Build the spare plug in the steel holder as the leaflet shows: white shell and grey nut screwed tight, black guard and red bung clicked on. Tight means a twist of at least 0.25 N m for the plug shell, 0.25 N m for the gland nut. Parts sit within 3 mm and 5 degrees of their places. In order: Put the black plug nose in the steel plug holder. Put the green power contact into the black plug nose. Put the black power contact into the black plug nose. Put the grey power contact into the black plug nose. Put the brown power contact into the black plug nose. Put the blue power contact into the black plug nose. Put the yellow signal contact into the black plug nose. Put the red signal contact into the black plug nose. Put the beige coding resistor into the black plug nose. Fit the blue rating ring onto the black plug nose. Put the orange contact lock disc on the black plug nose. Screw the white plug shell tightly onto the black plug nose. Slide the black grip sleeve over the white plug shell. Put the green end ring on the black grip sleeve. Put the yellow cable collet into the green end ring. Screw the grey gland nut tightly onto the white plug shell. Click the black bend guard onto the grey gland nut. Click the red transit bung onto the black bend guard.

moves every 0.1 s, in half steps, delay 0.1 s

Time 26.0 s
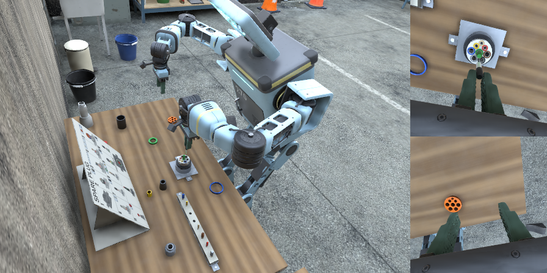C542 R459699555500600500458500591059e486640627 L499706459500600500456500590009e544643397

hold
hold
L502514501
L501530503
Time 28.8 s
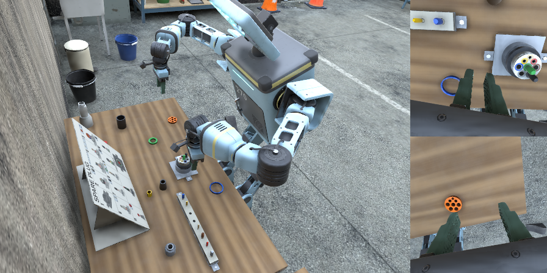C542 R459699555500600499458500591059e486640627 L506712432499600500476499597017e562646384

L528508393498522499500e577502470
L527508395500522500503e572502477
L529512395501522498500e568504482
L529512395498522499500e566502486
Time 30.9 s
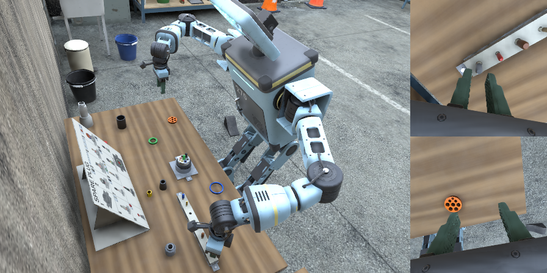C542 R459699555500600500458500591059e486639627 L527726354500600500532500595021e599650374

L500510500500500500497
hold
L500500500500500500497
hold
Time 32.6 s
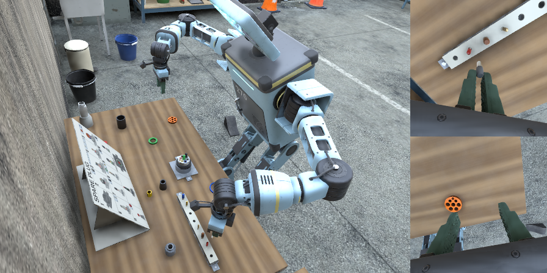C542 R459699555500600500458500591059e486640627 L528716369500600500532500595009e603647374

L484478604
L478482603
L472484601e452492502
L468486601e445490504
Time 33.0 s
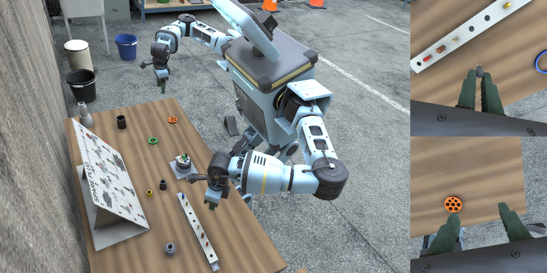C542 R459699555500600500458500591059e486640627 L524712392500600500532500595009e600646374

L466486601e437490507
L462488599e426492511
L459488598e420494515
L459490598e416494522
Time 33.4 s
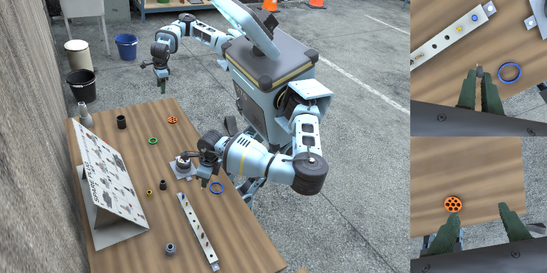C542 R459699555500600500458500591059e486639627 L516709414500600500532500595009e585644376

L459488598e416494527
L460490598e412494536
L462494599e414496541
L463494597e416496548
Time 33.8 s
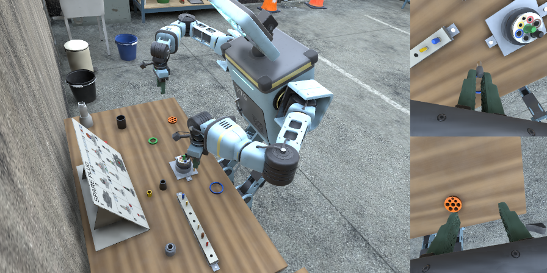C542 R459699555500600500458500591059e486640627 L508706435500600500532500595009e566643382

L467498592e425500547
L475502572e443502540
L485506548
L494506521
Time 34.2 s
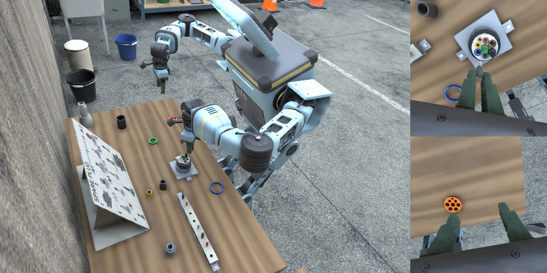C542 R458699555500600500458500591059e486640627 L501706453501600500532500595009e550642393

hold
hold
hold
L502514501
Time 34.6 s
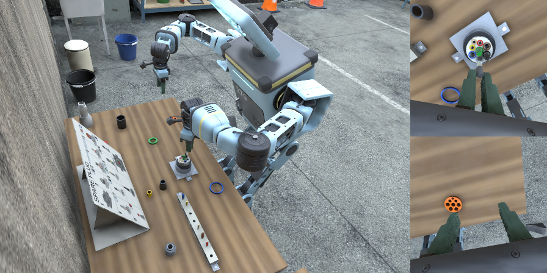C542 R459699555500600500458500591059e486640627 L501707455500600500532500595009e548643394

L502530501
L502534501
L500530500
L500528500
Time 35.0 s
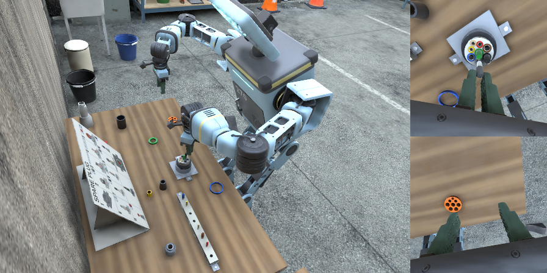C542 R459699555500600500458500591059e486640627 L501713455501600500532500595009e547646394

L500526500
L500526500
L500524500
L502516501
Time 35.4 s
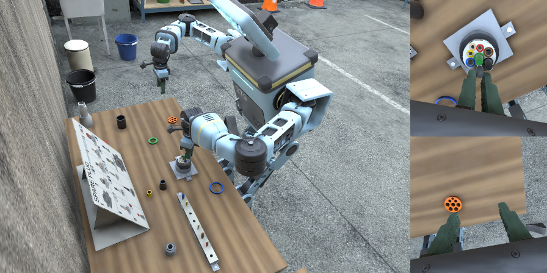C542 R459699555500600500458500591059e486640627 L501719455500600500532500595009e547649395

hold
hold
hold
L500502500500502500505
hold
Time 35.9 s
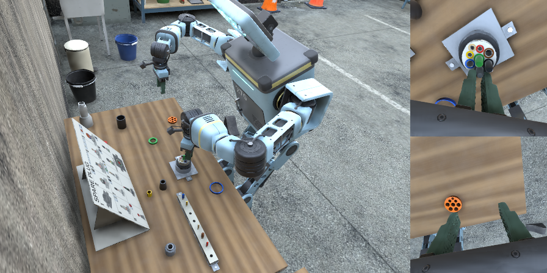C542 R459699555500600500458500591059e486640627 L501720455500600500532500595009e547650395

L500502500500500500500
hold
hold
hold
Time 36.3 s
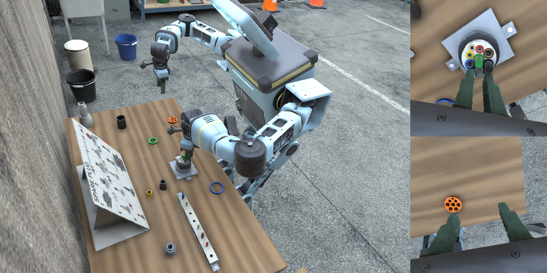C542 R459699555500600500458500591059e486640627 L501720455500600500533500595014e547650395

hold
hold
L500480500
L500462494e507474494
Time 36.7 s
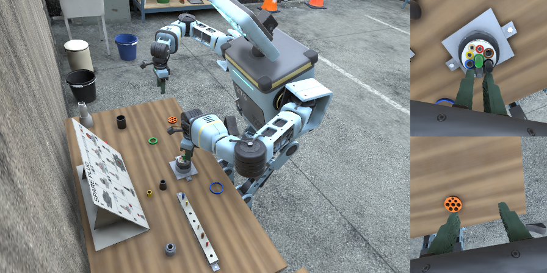C542 R459699555500600500458500591059e486640627 L501720455500600500533500595014e547650395

L507462466e526472478
L514472432500500500503e550480462
L518488406e569492452
L518496395e574496455
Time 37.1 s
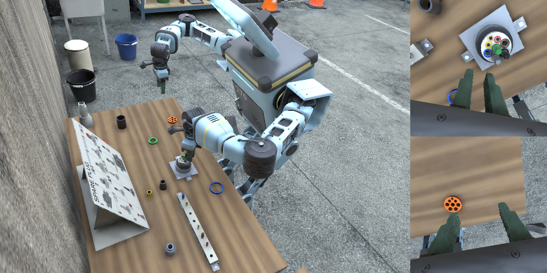C542 R459699555500600500458500591059e486640627 L503712445500600500533500595017e553646390

L522506392e577502458
L520510392e574502465
L520512392
L520514392500500500504
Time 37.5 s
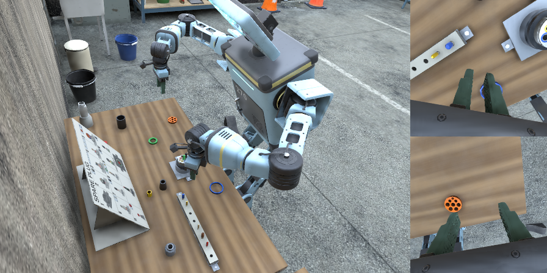C542 R459699555500600499458500591059e486640627 L507713421500600500533500595017e570645381

L519516393
L519516393498502499505
L521518394e548502489
L519520393500500500500e540500492
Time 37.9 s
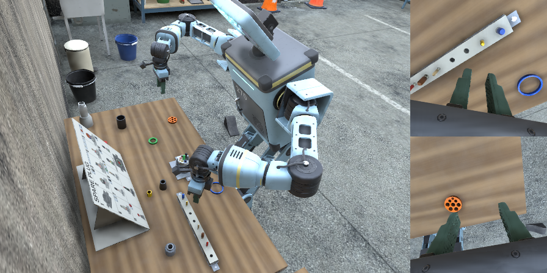C542 R459699555500600500458500591059e486639627 L512717397500600500534500594022e583647376

L518522395
L518524402
L515524426
L508520454497500501503
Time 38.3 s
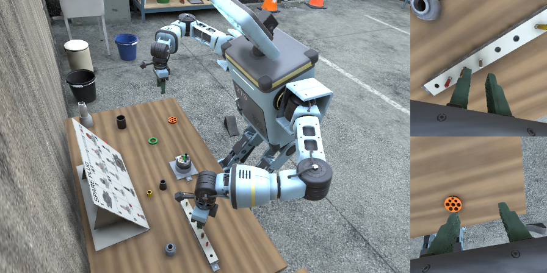C542 R459699555500600500458500591059e486639627 L516722375500600501533499594022e590648375

L505512478
L502504494500500500500
L500500500
hold
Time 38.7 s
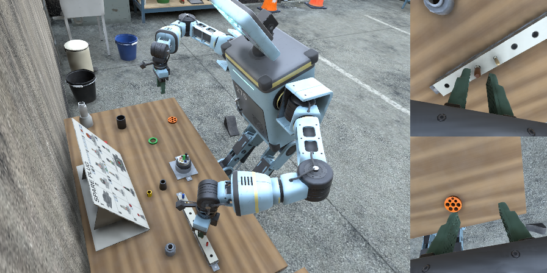C542 R459699555500600500458500591059e486639627 L517724371500600500533500594025e591650375

hold
hold
L499510502500500500497
L497518501500500500497
L498522499500500500497
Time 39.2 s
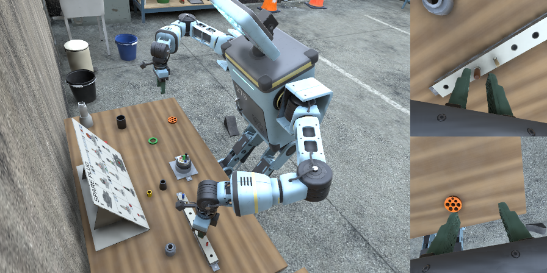C542 R459699555500600500458500591059e486639627 L517726371500600500534500594022e591650375

L500518500500500500497
L500510500500500500497
L500504500500500500496
hold
